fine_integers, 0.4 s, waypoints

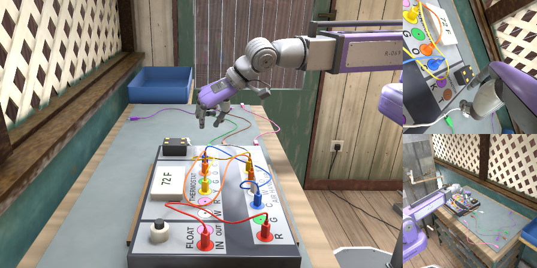R 699 74 132, 10 -35 -93, 96 29 0, 9, tips 15 27 122, 15 67 123, 6 36 87, -9 31 78, -18 32 70. Base. Camera 738 908 467, -2 -92 -40, -100 2 0
69903,7363,13247,16839,22640,-3230,926,1537,2742,12210,1534,6737,12263,614,3600,8693,-863,3109,7817,-1790,3208,6966,0,0,0

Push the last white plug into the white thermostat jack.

73870,-1229,10015,16462,21810,-4020,933,1558,2721,12184,1525,6816,12259,612,3595,8699,-867,3098,7717,-1761,3227,7024,-5,5,-1
